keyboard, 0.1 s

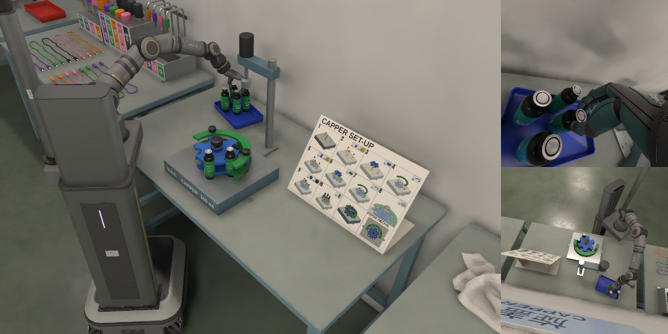R -52 961 1714, 0 100 0, 99 0 -13, 23, tips 13 21 104, 20 57 105, 5 57 105. Base. Camera 1082, 1 63 77, 100 -1 0

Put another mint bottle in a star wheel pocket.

> x7 thumb 0 1 0 index 0 -1 0 middle 0 -1 0
